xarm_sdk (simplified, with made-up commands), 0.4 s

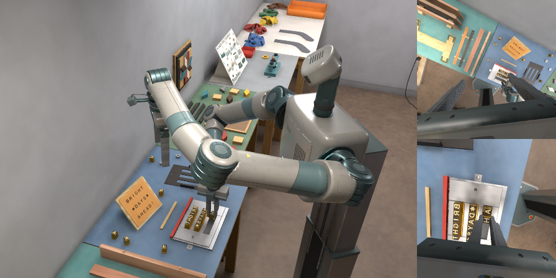R 338 -242 53, 0 0 -100, -84 55 0, 19. L 569 -103 544, 0 0 -100, 0 -100 0, 128. Base. Camera 729 989 1359, -23 -79 -57, -96 26 3
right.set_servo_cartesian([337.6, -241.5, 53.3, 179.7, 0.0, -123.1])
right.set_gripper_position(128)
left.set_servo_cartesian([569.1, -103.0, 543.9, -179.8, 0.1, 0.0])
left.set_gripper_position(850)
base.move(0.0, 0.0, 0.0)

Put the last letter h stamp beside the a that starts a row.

right.set_servo_cartesian([336.4, -242.9, 39.1, 179.7, 0.1, -123.1])
right.set_gripper_position(0)
left.set_servo_cartesian([569.0, -103.0, 544.0, -179.9, 0.1, 0.0])
base.move(0.0, -0.1, 0.0)
